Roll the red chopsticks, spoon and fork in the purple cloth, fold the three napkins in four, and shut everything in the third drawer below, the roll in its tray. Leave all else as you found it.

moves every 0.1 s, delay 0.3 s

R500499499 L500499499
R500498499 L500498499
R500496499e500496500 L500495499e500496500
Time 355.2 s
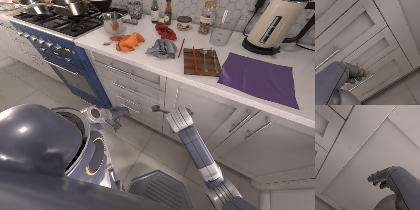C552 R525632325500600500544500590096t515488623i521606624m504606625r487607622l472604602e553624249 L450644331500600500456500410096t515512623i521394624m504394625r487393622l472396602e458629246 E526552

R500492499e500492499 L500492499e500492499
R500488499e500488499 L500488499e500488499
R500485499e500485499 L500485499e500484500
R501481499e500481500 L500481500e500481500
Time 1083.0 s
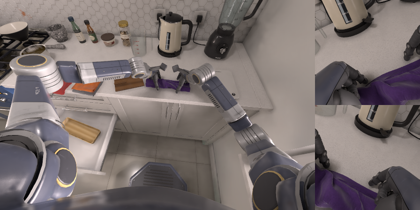C557 R528628367470595505514500599060t515496625i515598626m506544575r490540566l479539560e585606279 L500628371530595496486500401053t515499626i515407627m506457573r490460564l479461558e412559314 E506557

Rt500502499i500498499l501500500 L499500499t500498500i500496498
R500500498499501500500t500501499 Lt500496500i500503498
R500501498 L500501499t500496500i500496499m500500499r500500499
R500501499500500500500t500506501i500493501m500500499r500500499l500500499 Lt500498500i500494498m500500499r499500500
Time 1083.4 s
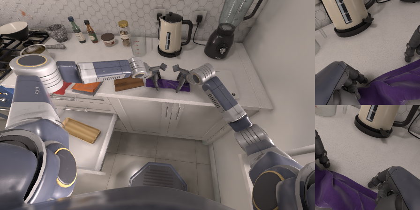C557 R528628367470595505514500599054t515500625i515593626m506544574r490540566l479539560e585606279 L500628371530595496486500401054t515500624i515407627m506457574r490460566l478461559e412559314 E506557

R499501499t500503500i500496498m501500500r500500499l500500501 L501501498t500498498i500500499m500499500
R499501499t500505496i500495494 L501501498t500496494i500509494m500500501
Rt500503494m500500501 L501501498t500496496i500509496
R500501499t500504499i500498500m499500500l500500499 L500501499t500494497i500502501m500500499r501500499l501500499
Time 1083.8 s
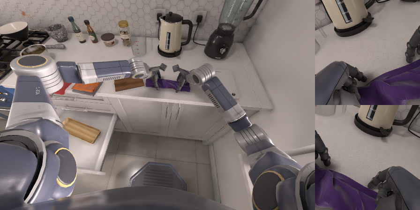C557 R528629367470595504515500599047t515504625i515588625m506544574r490540566l479539559e585606279 L500628371530595496486500401051t516496624i515404626m506456574r490460566l478461559e412559314 E506557

R500501499t500506501i500493499m499500498r500501498l500500498 L500501499t500500498i500499501m500500499r501500500l501500500
Rt501508499i501491497m500500497r500500497l501500497 Lt500502499i500501497
Rm500500497r500500497 Lt499503499i500499495m500500501
Rt500506498i500496498m500500497r500500497l501501497 Lt497501500i500500497
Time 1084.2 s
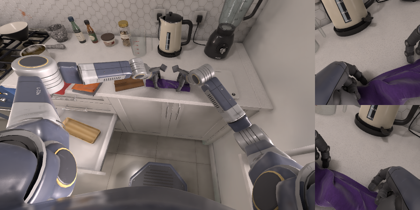C557 R528629367470595504515500599041t515508622i515584621m506544574r490540565l479539559e585607279 L500629371530595496486500401041t516490619i515412624m506456574r490460566l479461559e412560314 E506557

Rt500501499i500501500m500500497r500500497 Lt498500500i500501499
Rt500498500i500503500m500500497r500500497l500500498
Rt500495500i500504500m500500497r500501497l500500498 Lt501500500
R500499499i499504500r500501499l500501498
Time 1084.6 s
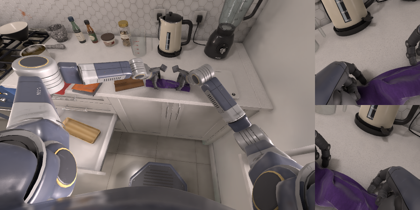C557 R528629367470595504515501599029t516516620i516577618m506544570r490540562l479540556e585607279 L500629371530595496486500401044t514493619i515412620m506456575r491460566l479461559e412560314 E506557

Rt499496500m501500500r500501501l500501500
Ri500502500m500500502l500500502
Rm500500503r500500503
Rt500499500i500501500m500500503l500499502
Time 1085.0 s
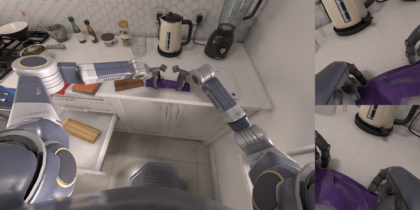C557 R528629367470595504515501599037t516511620i515582618m506544567r490541559l479541554e585607279 L500629371530595496486500401043t514493619i515414620m506456575r491460566l479461559e412560314 E506557

Rt500499499i500501500r500500502
Rm500500502r500500502l501499502
hold
hold
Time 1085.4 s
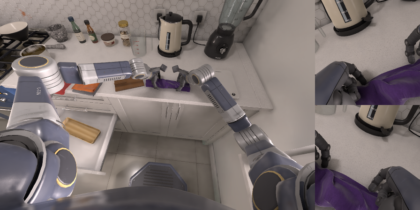C557 R528629367470595504515501599039t515509620i515583618m506544570r490541562l478540556e585607279 L500629371530595496486500401043t514493619i515414620m506456575r491460566l479461559e412560314 E506557

Rm500500501
Rr500500501
hold
hold
hold
Rl500500501
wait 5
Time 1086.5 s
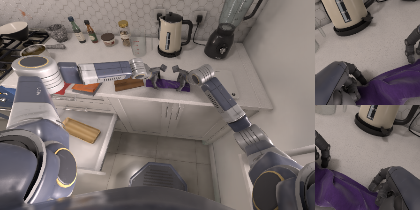C557 R528629367470595504515501599040t515508619i515583618m506544572r491541565l479539559e585607279 L500629371530595496486500401043t514493619i515414620m506456575r491460566l479461559e412560314 E506557

hold
hold
hold
hold
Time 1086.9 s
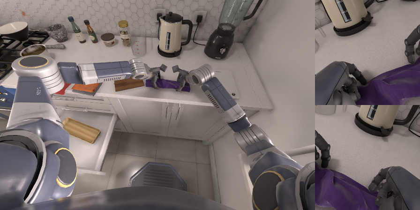C557 R528629367470595504515501599040t515508619i515583618m506544572r491541565l479539559e585607279 L500629371530595496486500401043t514493619i515414620m506456575r491460566l479461559e412560314 E506557

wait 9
R500500499 L500500499t501499498i500501498
R499501499t500501497i500501499m500500502r500499501l500500501 L501501499500501499500t501497500i500503500m500500499
R499502500501500499500t500503500i500498500 L501502499t501499498i500502497
R499502500t500506499i500494499m500500499r499500499l500501499 L500503499500500500500t500498500i500502500
R499502499t501509499i501491498m500500497r500500497l501500497 L500503499t500495500i500505500m500500498r500499498l500500498
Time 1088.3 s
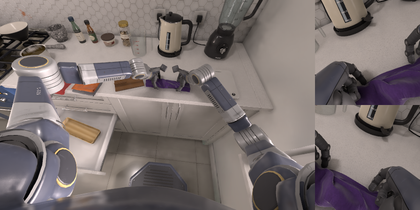C557 R528629367470595504515501599040t515508619i515583618m506544572r491541565l479539559e585607279 L500629371530595496486500401042t515492618i515414619m506456575r491460566l479461559e412560314 E506557

R499503499500499500500r500500497l501500497 Lt500491499i501509499m500500497r500500497
R500503500m500500497r500500497l501500497 L501504500m500500497l501500497
R500503501t500503499i500499499m500500497r500500497 Lm500500497r499500497
R499504500m500500497r500500497l500500498 L501504500i500501499m500500497r499500497l501500497
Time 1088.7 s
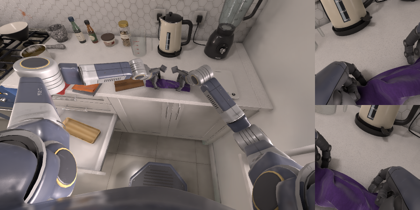C557 R527630368470595505515500599032t515513617i516578616m506544572r490540564l479539558e584607279 L500630372530595496485500401038t516490617i515418618m506456573r491460566l479461559e412561314 E506557

R499504500t499503499i500499499m500500497r500500497l500500498 L501505500m500500497r500500497
R499504500t499503499i500499498m500500497l500500498 Lt500497499m500500497r500500497l500500498
R499505500m500500497r500501498l500501498 L501506500i500500499m500500497r500499497l500500498
Rt499503499i500500498m500500497l500501498 L501506500m500500497l500499498
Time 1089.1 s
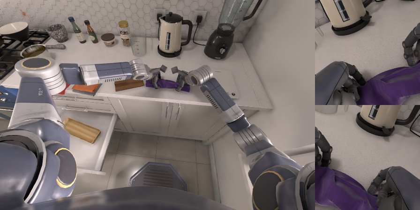C557 R527631368470595504514500599028t517517615i516575615m506544568r490540560l479539555e584607280 L501631372530595495485500401029t516484616i516425616m506456569r490460562l479461556e413561315 E506557

Rt499503498i500499498m500501498r499501498 Lt499497499i500500498m500500497r500499498
R500504501m500501498r499501499l500501499 L500505500i500501498m500499498r500499498l500499499
Ri500499498 Lt499496499m500499498l500499499
Rt499502499r500502499l500501499 Lt499496498i500501498r499499499
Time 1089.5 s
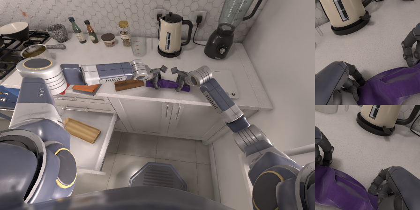C557 R527631368470595504514500599026t516517613i516574613m506544565r491541558l479540552e584607280 L501631372530595495485500401028t516484614i516425615m506456565r490460558l479461553e413562315 E506557

Lr499499499l500499499
Rt500505494i501496496 Li500500498
R500501499t500503495i501498496 Lt499498499r500499499
Rt500500497i500500498m500500502r500500501l501500502 Lt499498499i500500499
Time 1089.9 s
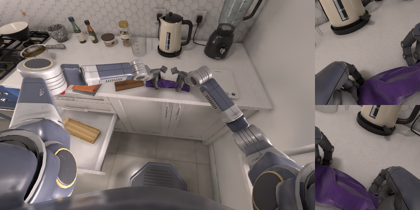C557 R527632368470595504514500599025t516519611i516573610m506545563r490542556l478541551e584607280 L501632372530595495485500401027t517482612i516426613m506455563r490459557l479459552e413562315 E506557

Rt500501499i500499500m500500503r500499503l501499503 Lt499498499i500500499
Rm500499504r500499504l501499503 Lr500499500
Rt500501500i500499500m500499504r500499504l500499503 Lt500497498i501503497
Ri500499500m500499504r500499503l500499503 Lt500496495i501504496
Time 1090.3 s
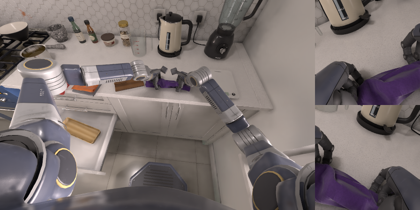C557 R527632368470595504514500599020t516523606i517571606m506545563r490543556l478542551e584608279 L501632372530595495485500401025t516481610i516427611m506455562r490458556l478458551e413562314 E506557

Rt501500500m500500504r500499503 Lt500498496i500501497m500500501
Rl501499502 Lt500497498i500502499m500500502r500501502l500500502
Rm500500502 Lm500501504r500501503l501501503
Rr500500501 Lt501499500i500501500m500501504r500501503l501501503
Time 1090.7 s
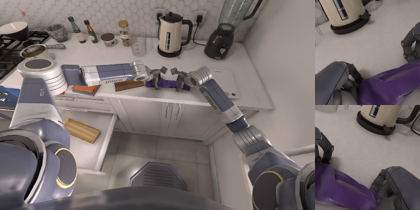C557 R527632368470595504514500599018t516524606i517570607m506543568r490541561l478540555e584608279 L501632371530595495485500401022t516479608i517429608m506455562r490457556l478458551e413562314 E506557

Rm500500501r500500501l500500501 Lm500501504r500501503l501501503
Rm500500501 Lm500500504r500501503
Lr500501503l500501502
Rm500500501r500500501 Lm500500503l500501502
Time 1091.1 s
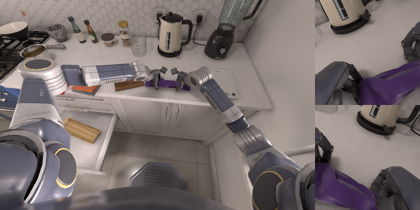C557 R527632368470595504514500599018t517524606i517569607m506543571r490541563l479539557e584608279 L501632371530595496485500401019t516477606i517430607m506456566r490458559l479459553e413562314 E506557

Lm500500503r500500502
Ll500500501
Ll500500501
Lm500500502r500500501
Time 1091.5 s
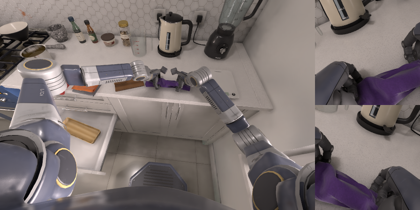C557 R527632368470595504514500599018t517524606i517569607m506543572r490541564l479539558e584608279 L501632371530595496485500401019t517477606i517430607m506456569r490459562l479461556e413562314 E506557

hold
hold
Lm500500502
Rl500500501 Ll501500501
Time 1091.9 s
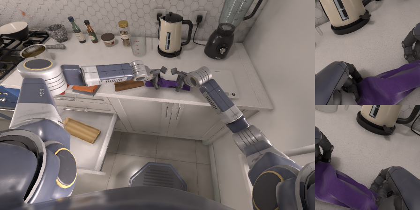C557 R527632368470595504514500599018t517524606i517569607m506543572r490541565l479539558e584608279 L501632372530595496485500401019t517477606i517430607m506456571r490459564l478461558e413562314 E506557

R500500499
hold
hold
hold
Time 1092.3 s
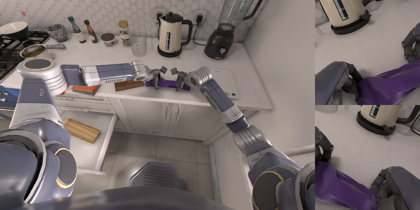C557 R527632368470595504514500599018t517524606i517569607m506543572r490541565l479539558e584608279 L501632372530595496485500401019t517477606i517430607m506456571r490459564l479461558e413562314 E506557

L500500499
R499501499
hold
R500500499
hold
